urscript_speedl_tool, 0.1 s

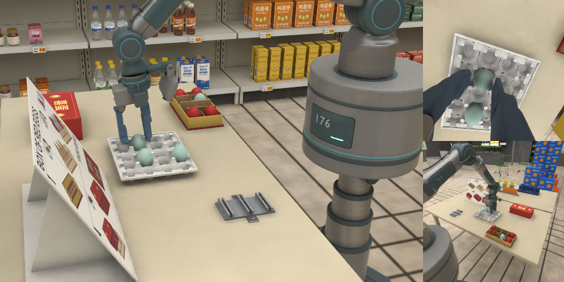R -159 621 1318, 13 99 4, 94 -13 30, 45. Base. Camera 673, 1 43 90, 100 -2 0

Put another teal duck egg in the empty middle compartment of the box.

speedl(in_tool([0.001, -0.004, 0.020, 0.00, 0.00, 0.00]), a=5)
rq_move(128)
set_base([0.000, 0.000, 0.00])
